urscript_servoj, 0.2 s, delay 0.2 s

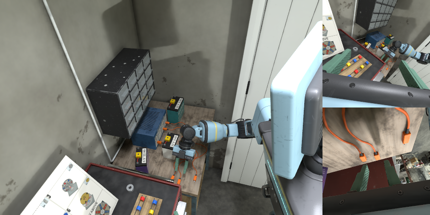R joints 17 39 -2 102 72 -80 -61, 416 -312 63, 20 57 -80, -94 34 0, 36. L joints 67 44 -36 114 -78 54 -20, 481 87 414, 23 -93 -28, -96 -27 12, 110. Torso joints 480. Base. Camera 397 331 1077, 10 -75 -66, -99 -5 -9
servoj([0.2991, 0.6857, -0.0377, 1.7841, 1.2598, -1.4049, -1.0571]) # right
rq_move(172) # right
servoj([1.1641, 0.7671, -0.6238, 1.9837, -1.3590, 0.9341, -0.3432]) # left
rq_move(0) # left
set_torso([0.480])
set_base([0.000, 0.000, 0.0000])

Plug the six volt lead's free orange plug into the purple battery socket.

servoj([0.3012, 0.6666, -0.0606, 1.7644, 1.2378, -1.3823, -1.0692]) # right
servoj([1.1634, 0.7671, -0.6238, 1.9831, -1.3585, 0.9341, -0.3444]) # left
